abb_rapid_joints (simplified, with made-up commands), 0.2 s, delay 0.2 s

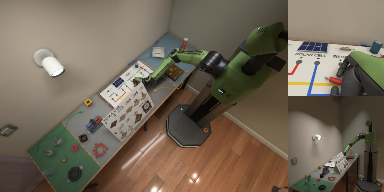R joints -26 49 84 -55 137, 301 -598 20, 42 -11 -90, -25 -97 0, 14, tips 17 27 106, 18 67 108, 6 44 75, -10 40 66. Torso joints 762. Base. Camera 734 -55 1238, -31 -30 -90, -72 70 1
MoveAbsJ [-26.0,49.4,83.9,-55.3,137.2], v10, fine, tool0;
g_MoveTo 13.9;
Set_thumb [17.2,26.5,106.0];
Set_index [17.5,67.2,107.7];
Set_middle [6.5,43.7,74.5];
Set_ring [-10.0,40.4,65.9];
Set_torso [761.8];
Set_base [0.0,0.0,0.0];

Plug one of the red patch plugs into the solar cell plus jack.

MoveAbsJ [-25.8,49.3,83.7,-55.2,137.0], v10, fine, tool0;
g_MoveTo 6.3;
Set_thumb [17.2,31.5,106.0];
Set_index [17.5,62.2,107.7];
Set_middle [6.5,43.7,74.6];
Set_ring [-10.0,40.4,66.0];
